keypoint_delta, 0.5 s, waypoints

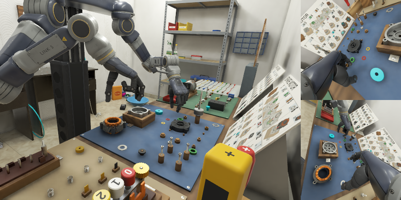R -78 178 548, 0 100 0, 92 0 38, 86, tips 15 -4 124, 24 97 126, 6 98 126, -10 40 66, -22 39 60. L 138 291 780, 0 100 0, -39 0 92, 23, tips 15 -20 124, 15 -73 125, 6 -43 75, -10 -40 66, -22 -39 59. Base. Camera 332, 2 32 95, 100 -6 0

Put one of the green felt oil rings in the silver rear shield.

R500500500504500502496500498i500500500m500500500r500500500l501500499 L511491472489501500510501501t500500500i500500500m500500500r500500500l500500500 B500500500
